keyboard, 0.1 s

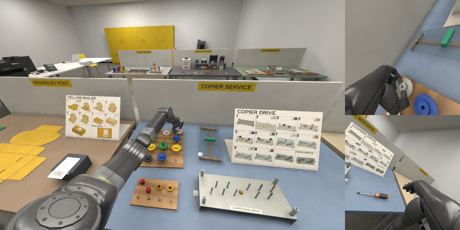R 568 388 -32, 24 91 34, 52 -42 74, 96, tips 15 -12 123, 21 106 124, 4 106 125, -13 107 122, -28 104 102. L 25 564 698, 0 100 0, -61 0 -79, 9, tips 18 -30 106, 19 -63 108, 6 -45 64, -10 -41 57, -22 -41 51. Base. Head 38 30. Camera 609, -1 53 85, 100 2 0

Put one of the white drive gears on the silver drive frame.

L> d12 r4 s17 x9
